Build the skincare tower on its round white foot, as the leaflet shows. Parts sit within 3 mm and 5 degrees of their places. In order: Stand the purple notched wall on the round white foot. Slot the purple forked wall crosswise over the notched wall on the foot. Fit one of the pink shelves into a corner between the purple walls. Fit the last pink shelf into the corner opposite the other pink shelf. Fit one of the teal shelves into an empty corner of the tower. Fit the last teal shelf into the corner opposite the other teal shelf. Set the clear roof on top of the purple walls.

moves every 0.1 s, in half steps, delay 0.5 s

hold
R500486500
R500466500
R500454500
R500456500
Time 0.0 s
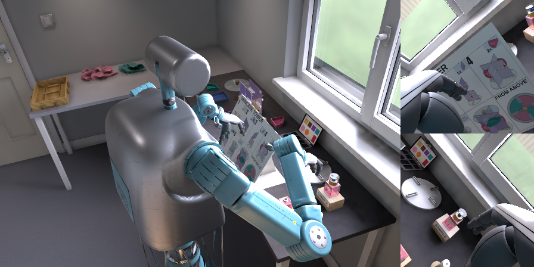C536 R573710463500600500587500550096t515488623i521606624m504606625e553688383 L515713535500600500413500450096t515512623i521394624m504394625e444717529

R500468500
hold
R500498500
R500500500
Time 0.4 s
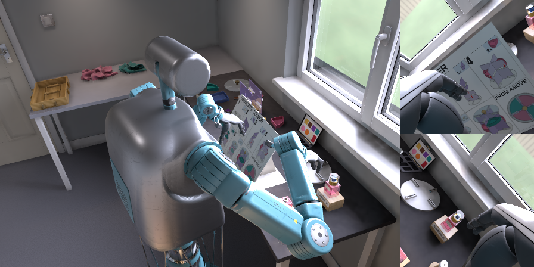C536 R573705463500600500587500550096t515488623i521606624m504606625e554687384 L515714535500600500413500450096t515512623i521394624m504394625e444717529

hold
B501502501
B503506502
B505513503
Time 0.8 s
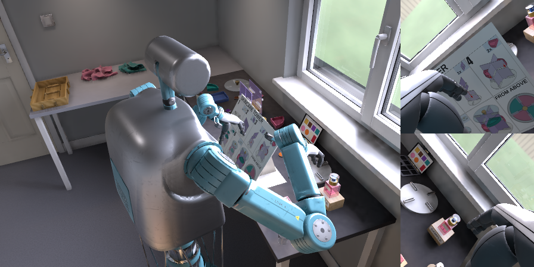C536 R573700463500600500587500550096t515488623i521606624m504606625e557685386 L515713535500600500413500450096t515512623i521394624m504394625e444717529

B508520505
B511526508
B513532510
B515538511
B517543512
B519547513
